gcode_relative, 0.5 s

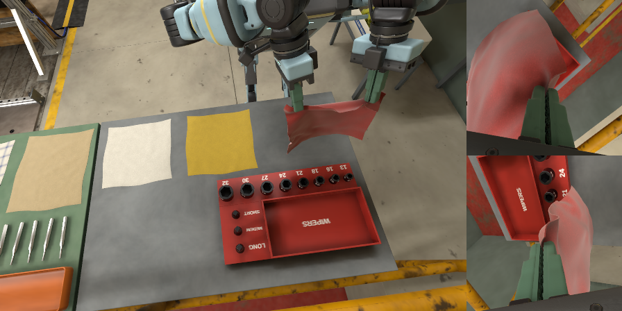R 627 -111 338, 37 20 -91, -93 0 -38, 2. L 627 64 328, 43 4 -90, 76 52 39, 2. Base. Camera 929 -270 775, -42 0 -91, 13 99 -6

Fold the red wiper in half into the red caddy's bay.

T1 G91 G1 X-1.5 Y4.2 Z0.7 A0.7 B0.0 C0.5 S0.0
T2 G91 G1 X-1.8 Y-4.3 Z1.2 A-0.7 B-0.1 C-0.6 S0.0
M100 (base) -0.4 0.0 0.0
